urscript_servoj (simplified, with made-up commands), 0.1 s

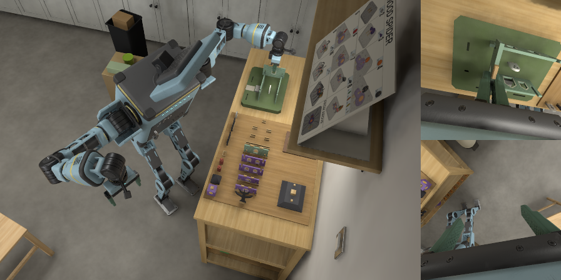R joints 169 77 -113 111 -67 115 -144, 355 -431 387, 0 0 -100, 0 -100 0, 110. L joints 120 119 -95 97 87 -92 8, 193 697 158, 0 -1 -100, 49 -87 0, 6. Torso joints 442. Base. Camera 1019 -601 1634, -41 38 -83, 69 72 -1
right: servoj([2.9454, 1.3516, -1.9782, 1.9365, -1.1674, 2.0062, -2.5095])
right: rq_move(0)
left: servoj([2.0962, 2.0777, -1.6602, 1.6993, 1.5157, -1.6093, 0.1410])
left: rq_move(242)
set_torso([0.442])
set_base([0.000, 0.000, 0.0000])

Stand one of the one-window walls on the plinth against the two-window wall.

right: servoj([2.9508, 1.3512, -1.9745, 1.9343, -1.1650, 2.0111, -2.5094])
left: servoj([2.1209, 2.0832, -1.7175, 1.6990, 1.5002, -1.5690, 0.1384])
left: rq_move(255)
set_torso([0.440])
set_base([0.000, 0.000, 0.0003])
